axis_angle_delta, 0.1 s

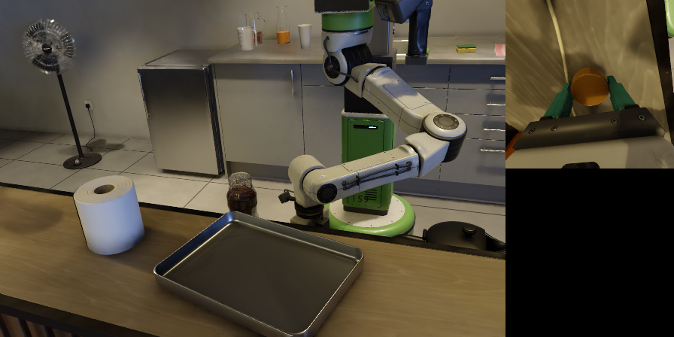R 749 -2 836, 0 0 -100, -95 33 0, 64. Camera 1640 271 1528, -82 -38 -43, -38 92 -9

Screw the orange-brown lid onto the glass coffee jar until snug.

position: -0.3 -0.4 4.2; gripper: 4.7
